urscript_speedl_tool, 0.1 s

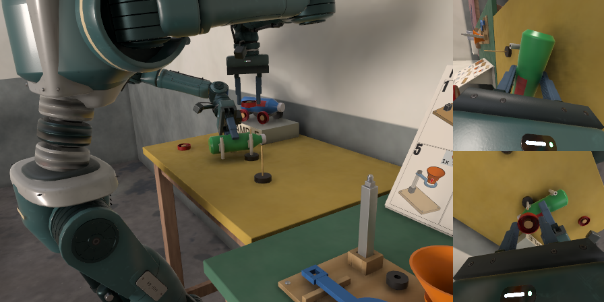R 51 182 1011, -1 100 0, -100 -1 3, 42. L 3 306 1027, 19 57 -80, -13 82 56, 48. Base. Camera 353, -2 31 95, 100 6 0

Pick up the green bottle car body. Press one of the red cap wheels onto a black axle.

speedl(in_tool([0.000, 0.000, 0.000, 0.00, 0.00, 0.00]), a=5) # right
rq_move(181) # right
speedl(in_tool([0.000, 0.000, 0.000, 0.00, 0.00, 0.00]), a=5) # left
rq_move(147) # left
set_base([0.000, 0.000, 0.00])
